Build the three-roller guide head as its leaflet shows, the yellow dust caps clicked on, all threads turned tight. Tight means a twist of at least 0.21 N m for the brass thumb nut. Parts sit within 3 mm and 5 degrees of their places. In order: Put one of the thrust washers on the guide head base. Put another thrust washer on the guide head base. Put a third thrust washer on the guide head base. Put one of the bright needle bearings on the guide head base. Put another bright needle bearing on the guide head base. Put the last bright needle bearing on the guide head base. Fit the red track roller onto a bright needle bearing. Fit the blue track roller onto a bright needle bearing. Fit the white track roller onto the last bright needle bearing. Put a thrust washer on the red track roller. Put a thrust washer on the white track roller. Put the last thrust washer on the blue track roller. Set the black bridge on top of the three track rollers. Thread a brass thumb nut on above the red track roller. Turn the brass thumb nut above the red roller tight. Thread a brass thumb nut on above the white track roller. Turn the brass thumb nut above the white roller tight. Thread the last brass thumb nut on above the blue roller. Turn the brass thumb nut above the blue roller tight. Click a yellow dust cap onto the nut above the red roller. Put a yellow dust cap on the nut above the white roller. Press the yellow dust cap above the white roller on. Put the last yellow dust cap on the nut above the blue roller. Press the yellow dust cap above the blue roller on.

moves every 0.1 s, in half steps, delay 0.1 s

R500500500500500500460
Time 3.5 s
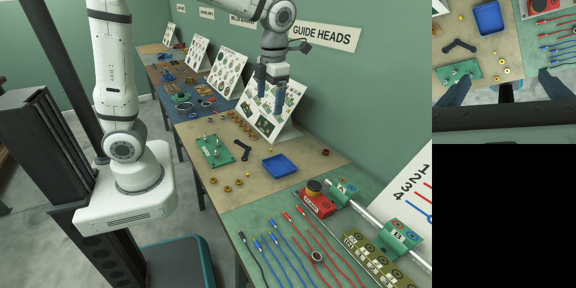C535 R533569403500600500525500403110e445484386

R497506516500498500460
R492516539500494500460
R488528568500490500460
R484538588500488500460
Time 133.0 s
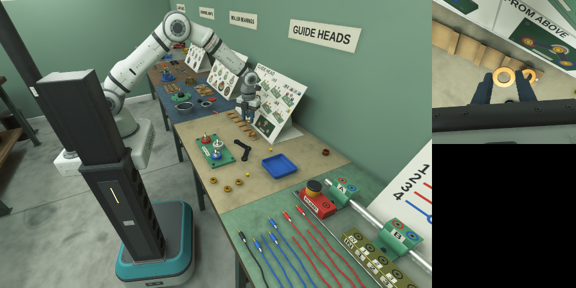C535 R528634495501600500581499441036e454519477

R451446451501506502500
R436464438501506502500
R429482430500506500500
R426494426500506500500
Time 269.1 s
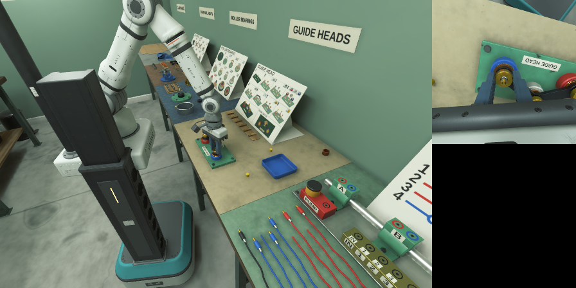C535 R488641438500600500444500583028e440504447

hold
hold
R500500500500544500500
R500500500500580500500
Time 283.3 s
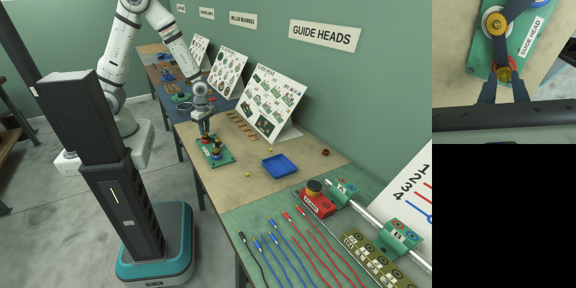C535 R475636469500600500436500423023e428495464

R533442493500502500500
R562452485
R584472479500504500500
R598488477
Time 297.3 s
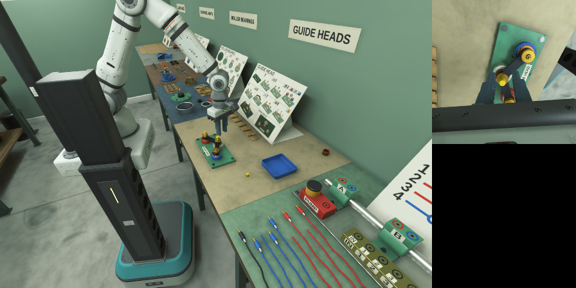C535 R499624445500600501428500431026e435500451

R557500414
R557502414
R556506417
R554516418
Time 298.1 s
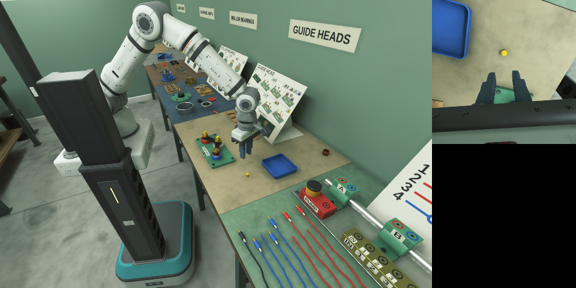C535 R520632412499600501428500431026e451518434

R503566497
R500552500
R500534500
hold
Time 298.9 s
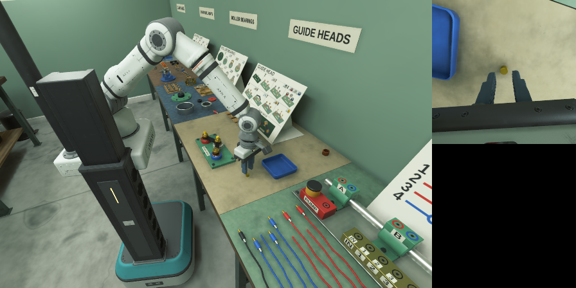C535 R521646411500600500428500431026e456524433

R500528500
R500534500
R500528500
R500516500
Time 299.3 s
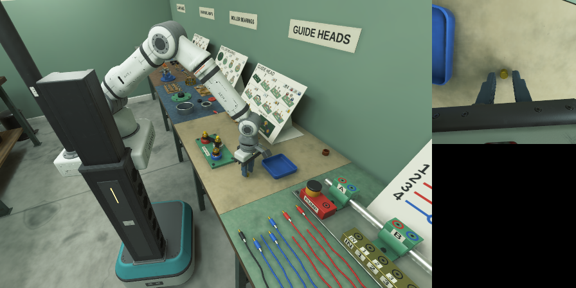C535 R521652411500600500428500431026e458528432

hold
hold
R500498500499500498480
hold
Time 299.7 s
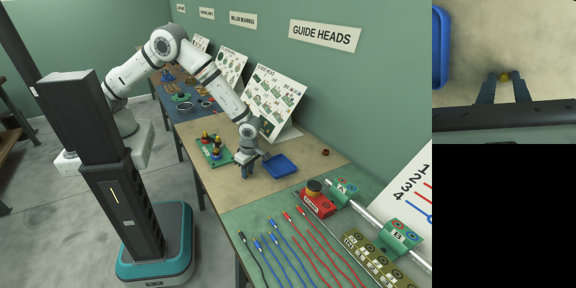C535 R521653411500600500428500431026e459528432

hold
hold
hold
hold
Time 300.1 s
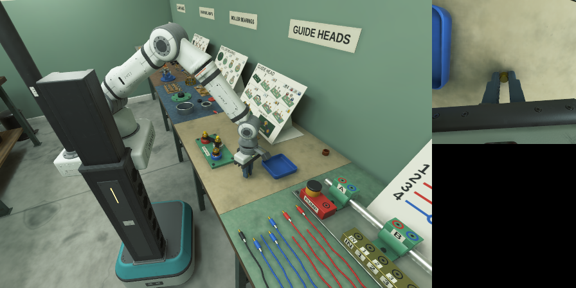C535 R521653411500600500428500431013e458528432

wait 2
R500478500
R500454500
R500432500
R498422501
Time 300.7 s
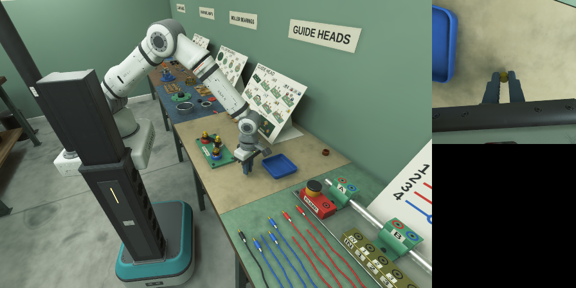C535 R521645411501600500428500431013e455523433

R493416505
R485418512
R468432528
R447450544501498502500
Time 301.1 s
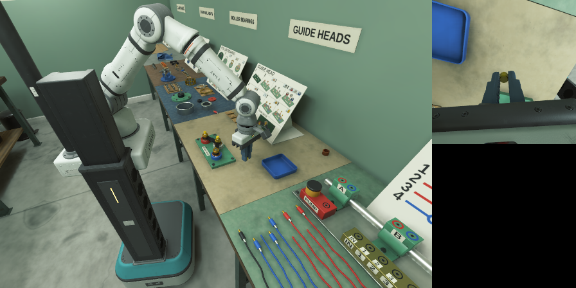C535 R517628414501600500428500431013e446512437

R433470557
R426486562
R422498563
R424506562500498500500
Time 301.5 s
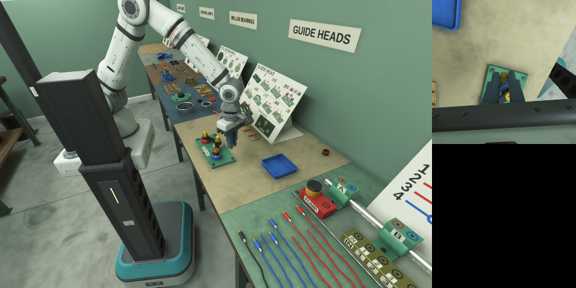C535 R502624427500600500429500430013e436501444

R431518556
R442532548
R466538529
R487536511
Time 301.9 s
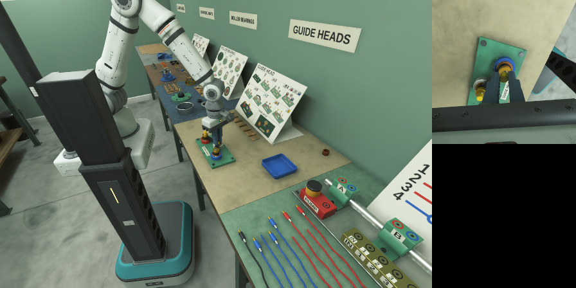C535 R490630437500600500429500429013e432499448

R498522501
R500508500
R500500500
hold
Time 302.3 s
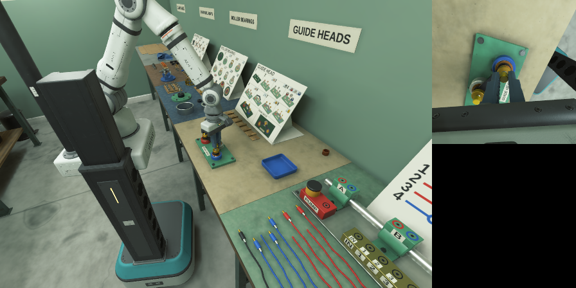C535 R489633437500600500429500429013e434500448

R500500500
R495508504
R492516507
R494520506
R497518503
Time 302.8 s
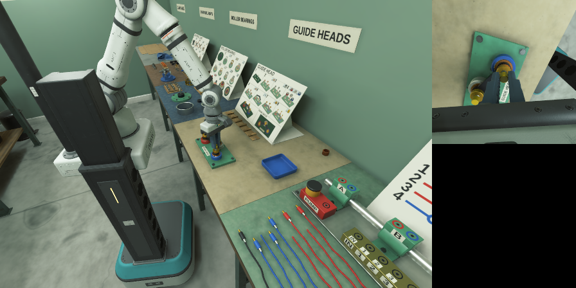C535 R488635438500600500429500429013e436501448

R500512500
hold
hold
R500502500500500500510
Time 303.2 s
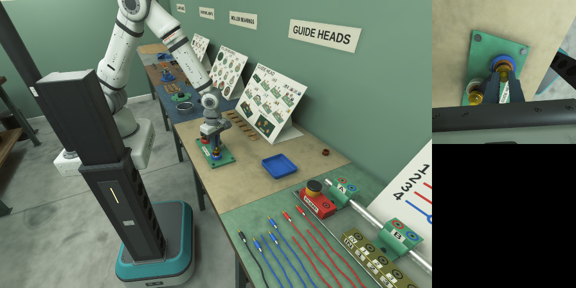C535 R488637438500600500429500429013e437501448

R500502500500500500509
hold
hold
R500492500
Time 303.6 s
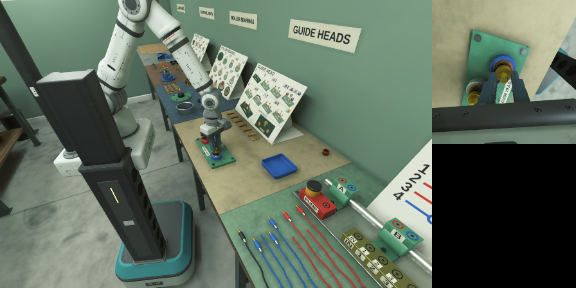C535 R488637438500600500429500429022e437502447

R502478499
R502476499500500500478
R500486500
hold
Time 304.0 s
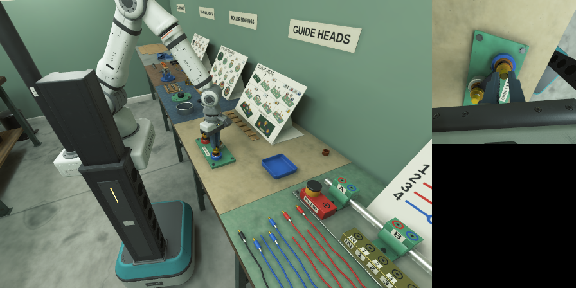C535 R488634438500600500429500429004e434500448

hold
R500504500
R500514500
R500520500
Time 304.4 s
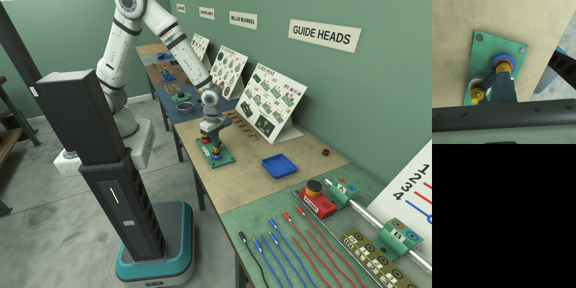C535 R488634438500600500429500429000e435500448

R500524500
R500528500
R498528501
hold
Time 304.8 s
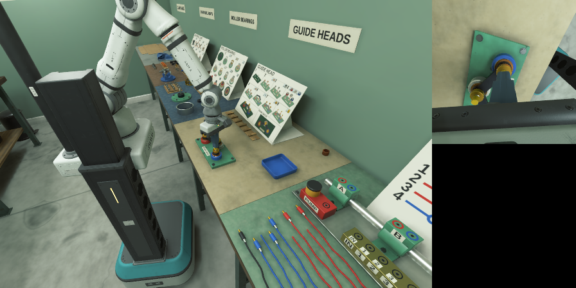C535 R489635438501600500429501429000e435500448

hold
R498518501
R500510500
R500502500
R500496500500500500522
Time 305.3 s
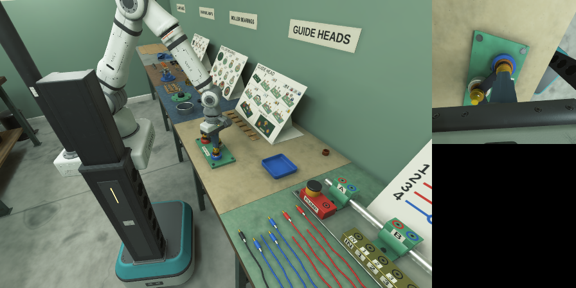C535 R489635438500600500429500429000e435500448

R500494500
hold
hold
hold
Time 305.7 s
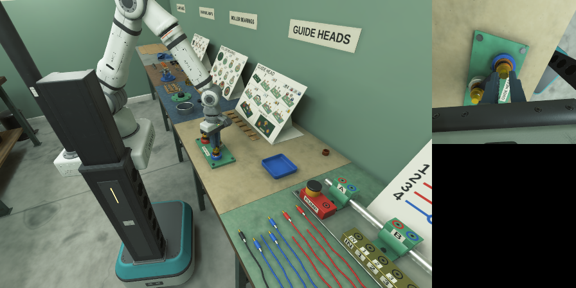C535 R489634438500600500429500429022e434500448

hold
R498502501
R498512501
R500520500
R500516500
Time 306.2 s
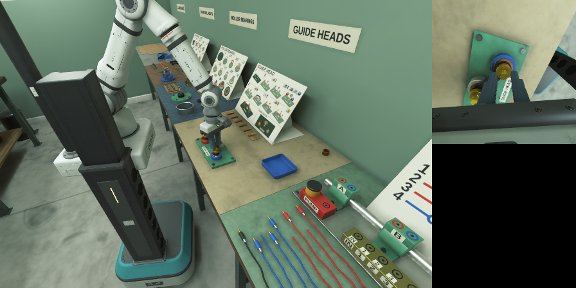C535 R488636438500600500429500429022e436501448

hold
R500500500
R500500500500500500484
hold
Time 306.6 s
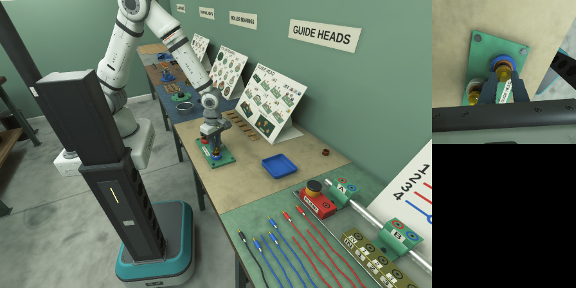C535 R488637438500600500429500429022e437501447

hold
hold
R500500500
hold
hold
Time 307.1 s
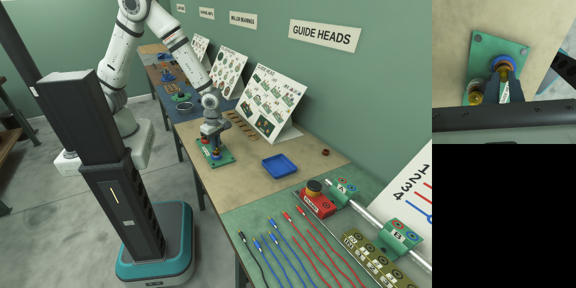C535 R488637438500600500429500429013e437501447

hold
R500498500
hold
hold
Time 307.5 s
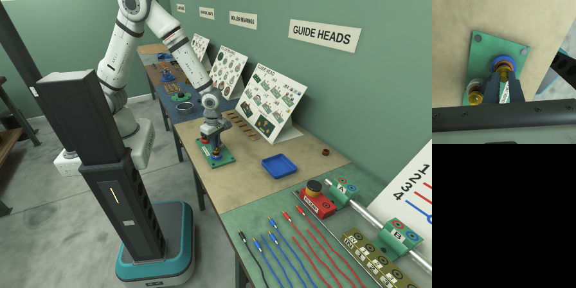C535 R488637438500600500429500429013e437501447

R500498500500500500510
hold
hold
R500498500
hold
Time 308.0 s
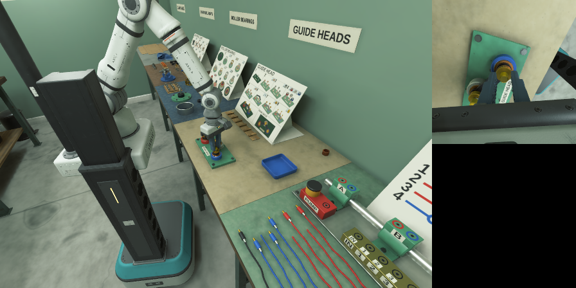C535 R488637438500600500429500429023e436501447

hold
R500490500
R500474500
R494454502500500500540
R486440503500500500540
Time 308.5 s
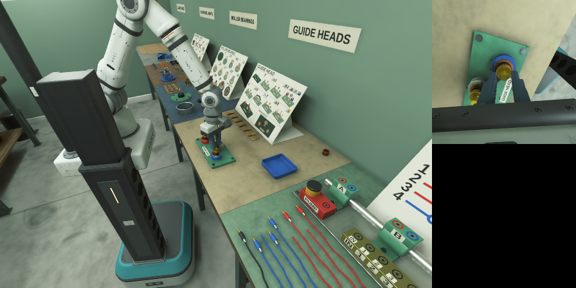C535 R488633438500600500429500429023e432499448

R470438506500500500540
R454444508500500500540
R450454509500500500538
R460468508
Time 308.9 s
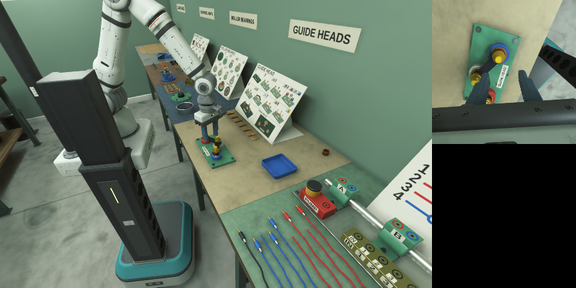C535 R481620439501600500429500429055e419491451

R479482505
R492492503
hold
hold
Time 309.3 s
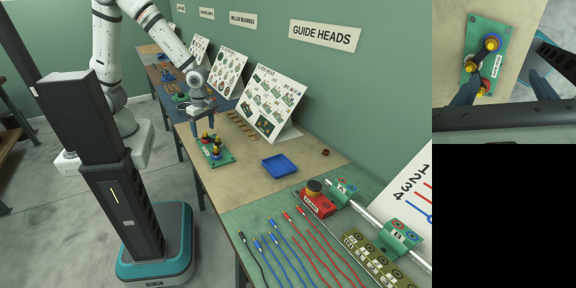C535 R477617440501600500429500429079e415489451

hold
hold
hold
hold
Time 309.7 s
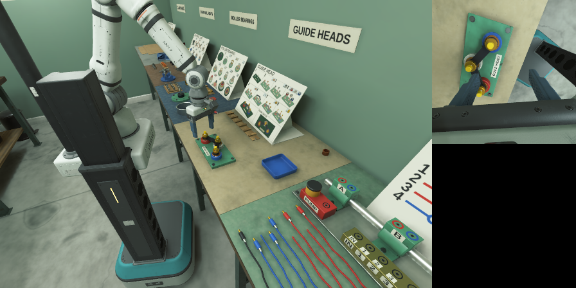C535 R477617440500600500429500429079e415489451

hold
hold
hold
hold
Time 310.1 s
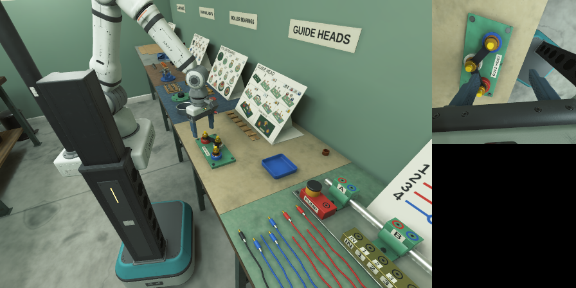C535 R477617440500600500429500429079e415489451

done
